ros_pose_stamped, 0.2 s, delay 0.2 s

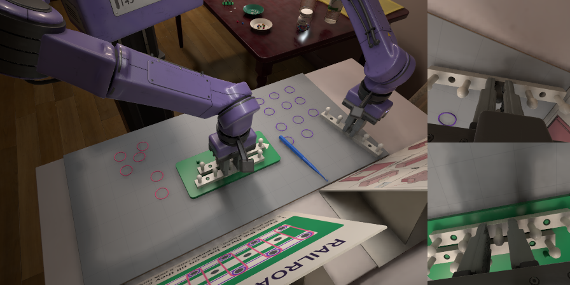R 501 -54 43, 0 0 -100, -24 -97 0, 26. L 620 288 34, 0 0 -100, 100 -4 0, 12. Base. Camera 760 -313 612, -48 38 -79, 64 77 -1
right_pose: {position: {x: 0.5007, y: -0.0544, z: 0.0427}, orientation: {x: 0.993, y: -0.121, z: 0.001, w: 0.001}}
right_gripper: {position: 0.0262}
left_pose: {position: {x: 0.6201, y: 0.2880, z: 0.0335}, orientation: {x: 0.720, y: 0.694, z: 0.000, w: 0.000}}
left_gripper: {position: 0.0122}
base: {forward: 0.0000, left: 0.0000, turn_left: 0.000}

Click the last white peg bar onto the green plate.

right_pose: {position: {x: 0.4966, y: -0.0626, z: 0.0920}, orientation: {x: 0.990, y: -0.121, z: 0.008, w: -0.068}}
left_pose: {position: {x: 0.6146, y: 0.2781, z: 0.0937}, orientation: {x: 0.760, y: 0.650, z: 0.001, w: 0.001}}
left_gripper: {position: 0.0000}
base: {forward: -0.0001, left: 0.0000, turn_left: 0.001}
